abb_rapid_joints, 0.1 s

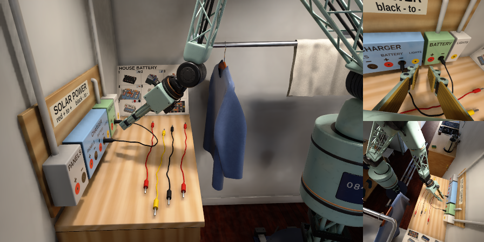R joints 77 39 126 18 -37 -5, 166 -860 147, -1 -78 -62, -100 2 -1, 31. Torso joints 195. Base. Camera 935 -405 541, -87 -26 -41, -28 96 -2
MoveAbsJ [76.9,39.0,125.7,18.0,-36.7,-5.0], vmax, fine, tool0;
g_MoveTo 30.6;
Set_torso [194.7];
Set_base [0.0,0.0,0.0];

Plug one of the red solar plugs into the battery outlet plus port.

MoveAbsJ [74.9,39.5,123.8,40.0,-37.7,-13.5], vmax, fine, tool0;
